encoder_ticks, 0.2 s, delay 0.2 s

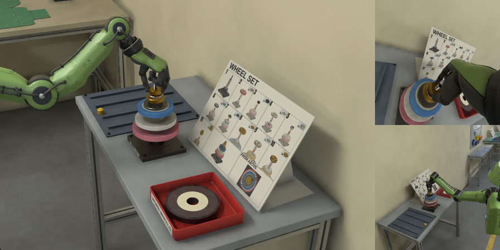R joints 59 32 68 -97 29, 641 -487 204, 2 1 -100, 62 -78 0, 17, tips 11 25 124, 16 69 125, 7 45 63, -10 42 56. Torso joints 628. Base. Camera -304 -1609 930, 60 62 -50, 72 -69 2
2717,2408,2826,944,2381,17,11,25,124,16,69,125,7,45,63,-10,42,56,628,0,0,2048

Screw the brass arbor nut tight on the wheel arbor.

2673,2424,2891,925,2629,2,23,69,103,23,25,102,7,45,63,-10,43,56,628,0,0,2048
